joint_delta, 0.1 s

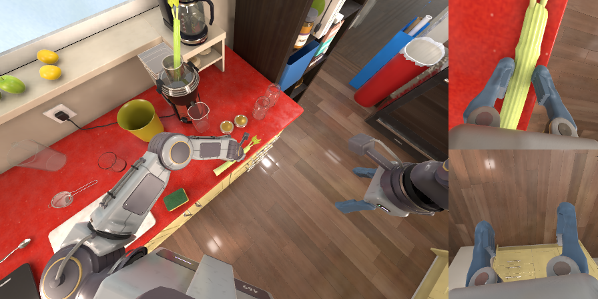R joints 168 29 42 107 70 -57 80, 337 -217 432, 8 4 -100, 95 -31 7, 72. L joints 92 -5 36 67 25 -4 142, 480 31 31, 30 -18 -94, -52 -85 0, 21. Torso joints 662. Base. Camera 213 18 759, 34 12 -93, 33 -94 0

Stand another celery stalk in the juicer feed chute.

R499501500501500501501500 L598550521626496543529491 B500500500
